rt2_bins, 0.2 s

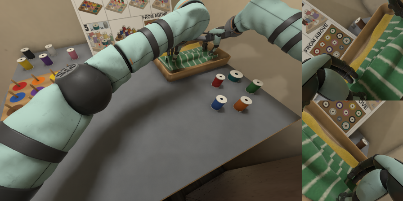R 797 -255 35, 7 2 -100, 94 33 7, 29, tips 13 19 105, 18 60 105, 4 61 105. L 743 -90 38, 7 1 -100, -98 -17 -7, 29, tips 13 -19 105, 18 -60 106, 3 -60 106. Base. Head 0 28. Camera 306 -2 314, 60 0 -80, 0 -100 0

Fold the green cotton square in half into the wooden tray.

0 128 128 123 128 128 128 162 128 128 128 128 128 128 128 128 128 128 127 124 128 128 128 164 128 128 128 128 128 128 128 128 128 128 128 128 128 128
